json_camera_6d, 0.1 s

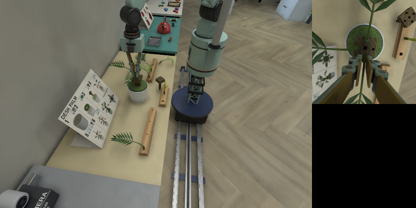R -134 -203 1036, -1 72 69, 99 12 -11, 11. Base. Camera 1583, 2 -69 -72
{"arm": {"position": [-0.134, -0.203, 1.036], "rotation": [0.162, -0.682, 0.713, 0.987, 0.122, -0.107], "gripper": 0.011}, "base": [0.000, 0.000, 0.000]}

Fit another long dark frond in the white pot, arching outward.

{"arm": {"position": [-0.134, -0.200, 1.040], "rotation": [0.162, -0.682, 0.714, 0.987, 0.122, -0.107], "gripper": 0.000}, "base": [0.000, 0.000, 0.000]}
